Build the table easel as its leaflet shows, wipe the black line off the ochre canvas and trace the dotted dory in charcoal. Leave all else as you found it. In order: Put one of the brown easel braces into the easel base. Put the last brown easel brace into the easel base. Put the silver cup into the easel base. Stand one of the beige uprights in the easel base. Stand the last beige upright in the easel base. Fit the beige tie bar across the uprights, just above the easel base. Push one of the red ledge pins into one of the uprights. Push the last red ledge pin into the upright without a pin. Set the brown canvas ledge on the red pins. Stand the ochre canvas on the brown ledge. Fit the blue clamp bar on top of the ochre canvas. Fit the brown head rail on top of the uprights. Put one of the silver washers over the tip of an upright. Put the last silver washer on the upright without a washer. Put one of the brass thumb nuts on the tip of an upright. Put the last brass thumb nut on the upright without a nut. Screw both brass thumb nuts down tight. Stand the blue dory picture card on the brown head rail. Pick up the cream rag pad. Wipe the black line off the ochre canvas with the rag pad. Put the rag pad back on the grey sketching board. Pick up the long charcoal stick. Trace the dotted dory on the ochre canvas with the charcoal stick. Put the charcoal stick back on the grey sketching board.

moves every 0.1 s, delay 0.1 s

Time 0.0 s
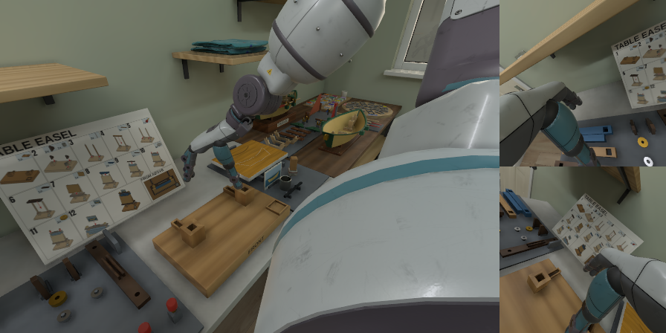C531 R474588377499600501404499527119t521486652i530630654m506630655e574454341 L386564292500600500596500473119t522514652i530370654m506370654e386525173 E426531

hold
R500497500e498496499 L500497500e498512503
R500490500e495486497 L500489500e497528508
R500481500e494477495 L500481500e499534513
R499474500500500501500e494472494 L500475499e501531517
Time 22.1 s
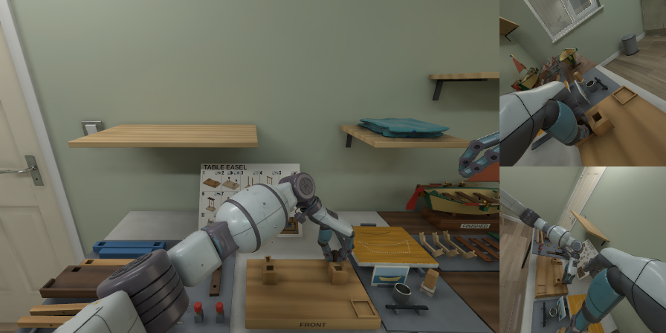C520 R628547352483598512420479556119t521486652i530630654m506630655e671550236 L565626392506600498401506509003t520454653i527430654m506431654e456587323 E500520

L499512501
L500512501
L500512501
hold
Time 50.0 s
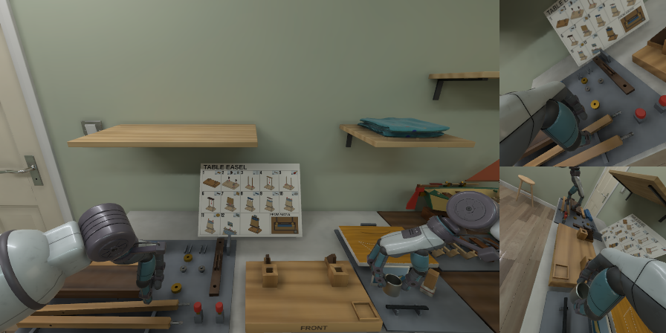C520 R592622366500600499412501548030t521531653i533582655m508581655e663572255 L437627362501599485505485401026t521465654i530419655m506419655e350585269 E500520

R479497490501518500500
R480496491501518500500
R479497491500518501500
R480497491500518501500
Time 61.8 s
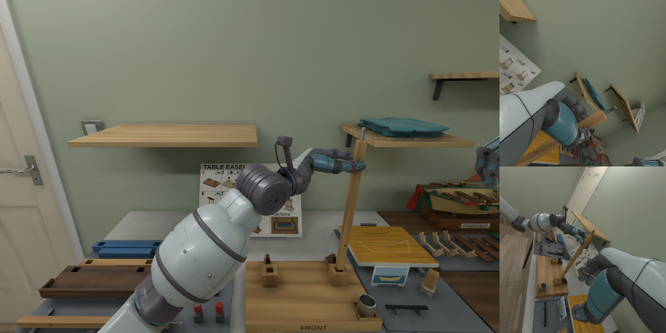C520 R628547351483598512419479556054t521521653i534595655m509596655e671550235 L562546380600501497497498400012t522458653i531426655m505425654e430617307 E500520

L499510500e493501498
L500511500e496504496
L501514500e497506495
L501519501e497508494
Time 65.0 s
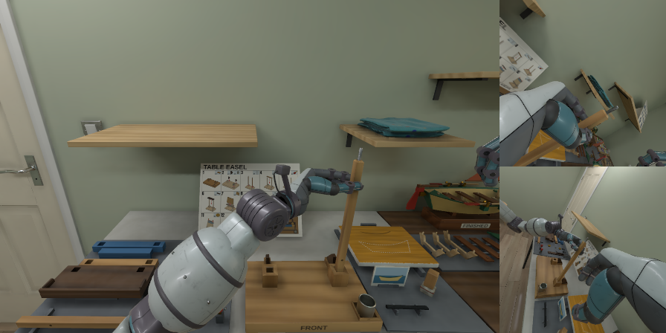C520 R628547351483598512419479556054t521521653i534595655m509596655e671550235 L562559380600500497497499400024t524464654i529420655m505419654e427623301 E500520

Li501496500m500497500
Lt499500500
hold
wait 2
L488500501
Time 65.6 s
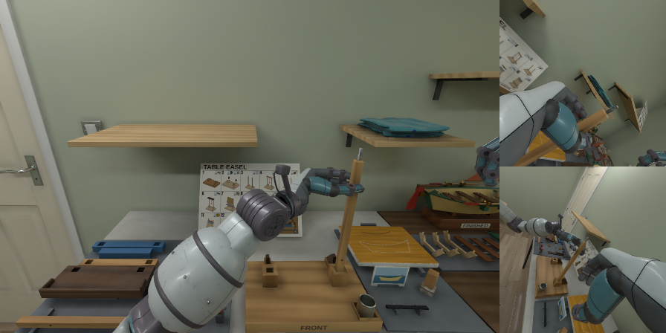C520 R628547351483598512419479556054t521521653i534595655m509596655e671550235 L562559380600500497497499400035t522469653i530414655m505414654e427623301 E500520

L476500502e474494498
L467502505499501500500
L463504507498503501500
L458510513496505502500
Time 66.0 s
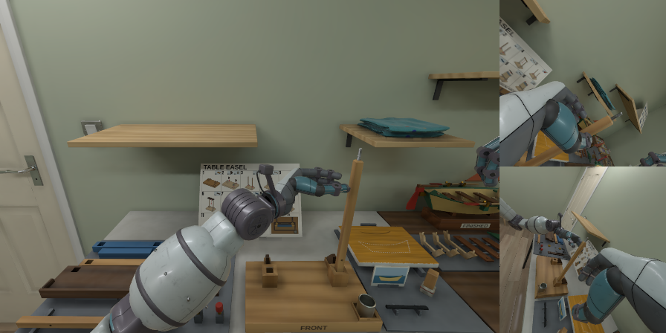C520 R628547351483598512419479556054t521521653i534595655m509596655e671550235 L551560381600501496496498400035t522469653i530414655m505414654e415620300 E500520

L454513519494507503500
L451516522492508504500
L449515523492508504500
L450517523494508505500
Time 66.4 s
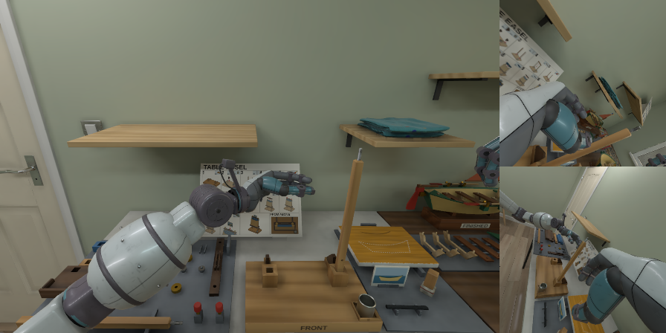C520 R628547351483598512420479556054t521521653i534595655m509596655e671550235 L531566389599504485486487402035t522469653i530414655m505414654e394606300 E500520

L455519523497509505500
L465521522502510506500
L476523520507511507500
L490521516512510507500
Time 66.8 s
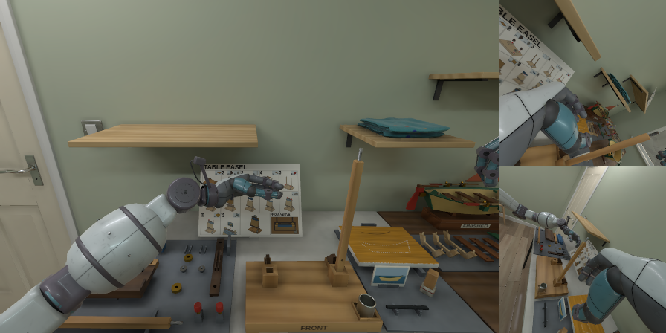C520 R628547351483598512419479556054t521521653i534595655m509596655e671550235 L516575397595513472474488404035t522469653i530414655m505414654e393605300 E500520

L503518511515508506500
L512516506517507505500
L517514504518506505500
L519513503518505504500
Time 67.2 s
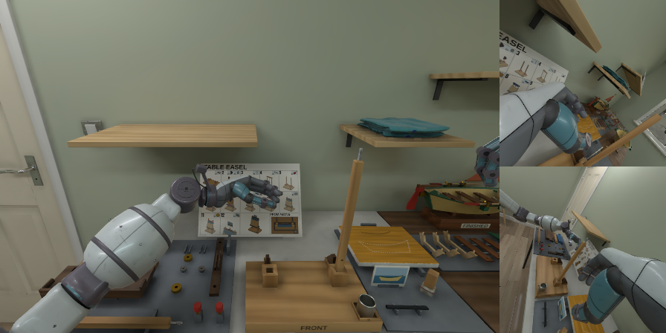C520 R628547351483598512419479556054t521521653i534595655m509596655e671550235 L519582400590527467464507407035t522469653i530414655m505414654e402609303 E500520

L520512502518505504500
L521513501517506504500
L522512500517507505500
L522512499516508506500
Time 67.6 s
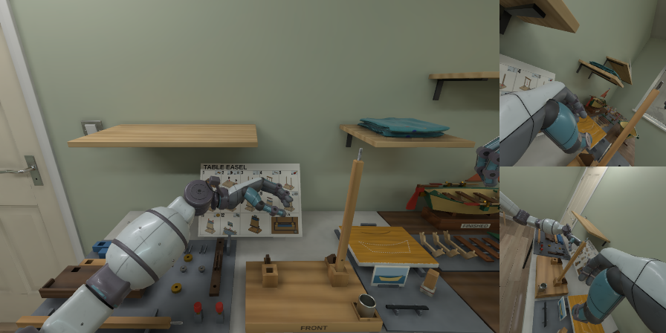C520 R628547351483598512419479556054t521521653i534595655m509596655e671550235 L527588401586540468455528415035t522469653i530414655m505414654e412611305 E500520

L522511499516508506500
L522511498515509507500
L522512497515509507500
L522512496514510508500
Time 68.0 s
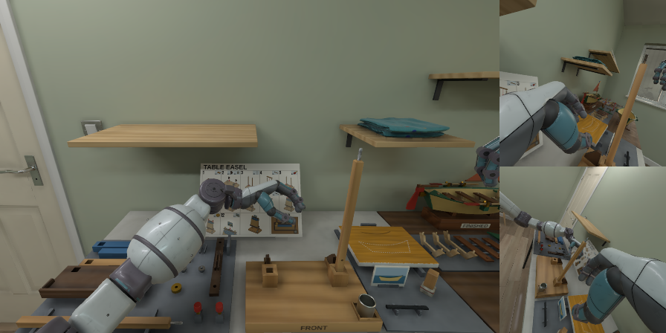C520 R628547351483598512419479556054t521521653i534595655m509596655e671550235 L536593400577555468442540429035t522469653i530414655m505414654e421609309 E500520

L523513495513510509500
L523510495513511509500e518483513
L523511494512511510500
L522510494512511511500
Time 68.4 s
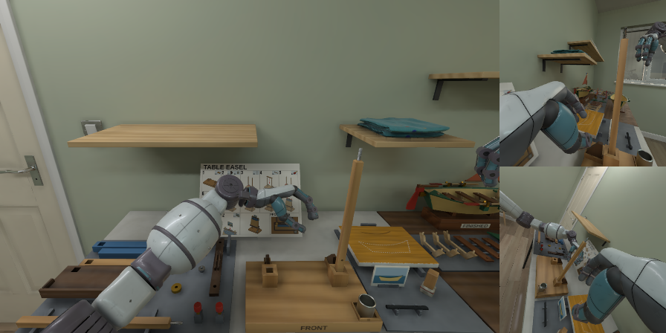C520 R628547351483598512419479556054t521521653i534595655m509596655e671550235 L545599398564570469427544447035t522469653i530414655m505414654e429604314 E500520

L523511493511511511500
L523510493511511511500
L523511492510512511500
L522511492510512511500
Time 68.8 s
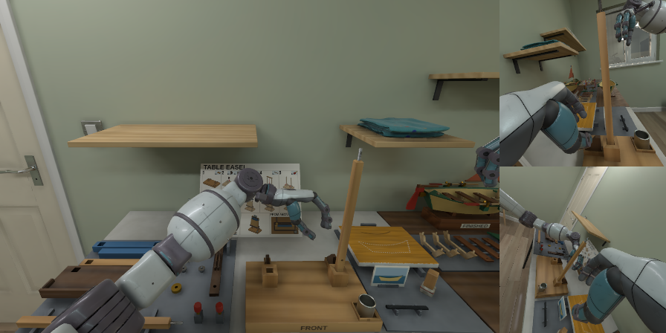C520 R628547351483598512419479556054t521521653i534595655m509596655e671550235 L553604395548583472414538467035t522469653i530414655m505414654e438597319 E500520

L523510492511511511500
L523510491511511511500
L522510491511511511500
L520510493509510510500
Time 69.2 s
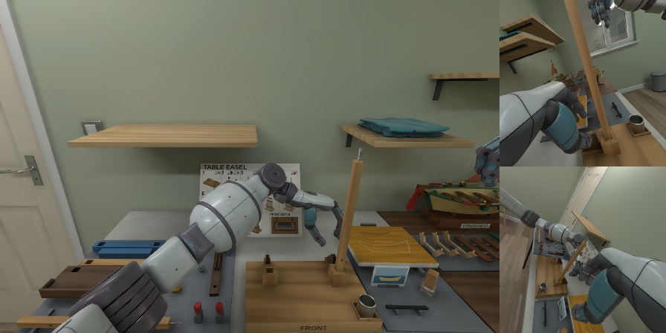C520 R628547351483598512419479556054t521521653i534595655m509596655e671550235 L562609392530593479405527487035t522469653i530414655m505414654e448590322 E500520

L516508494507508508500
L509504497504505505500
L503501499
hold
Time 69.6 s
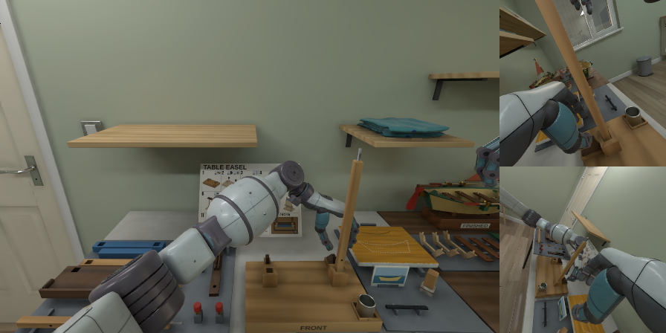C520 R628547351483598512419479556054t521521653i534595655m509596655e671550235 L566611391521596483402520496035t522469653i530414655m505414654e454586323 E500520

hold
hold
hold
hold
hold
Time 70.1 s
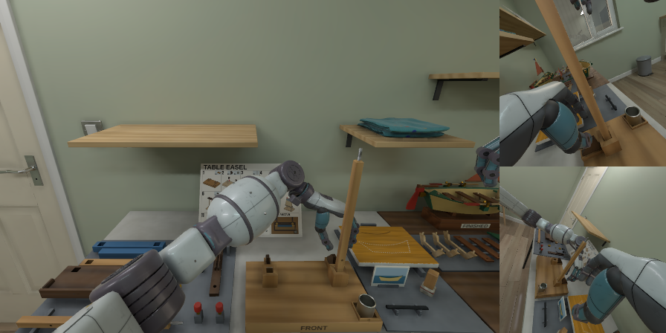C520 R628547351483598512419479556054t521521653i534595655m509596655e671550235 L566611391521596483402521496035t522469653i530414655m505414654e454587323 E500520

hold
L499510498e494504499
L498519496
L499522495500499500500
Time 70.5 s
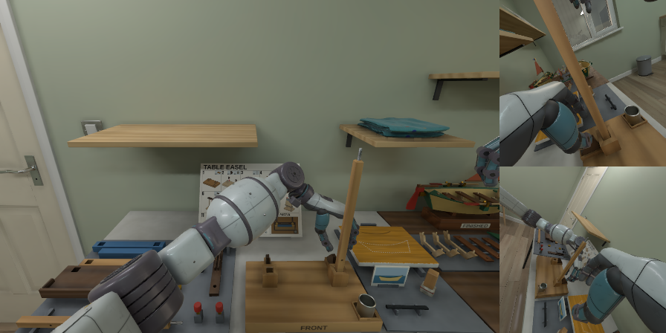C520 R628546351483598512419479556054t521521653i534595655m509596655e671550235 L566615390521596483402520496035t522469653i530414655m505414654e452588323 E500520

L500515496
L502509497
L504505499
L505503500
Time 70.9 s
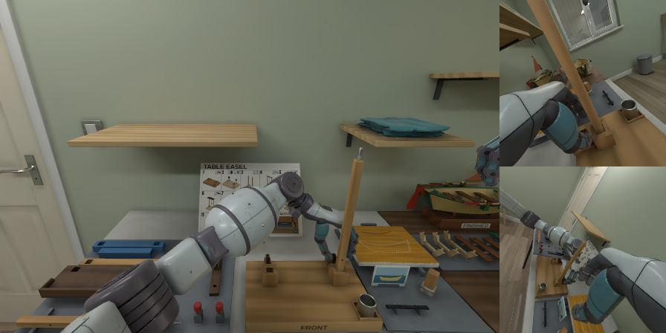C520 R628546351483598512419479556054t521521653i534595655m509596655e671550235 L566619389521596483402521495035t522469653i530414655m505414654e452591322 E500520

L505502500
L503501500
hold
hold
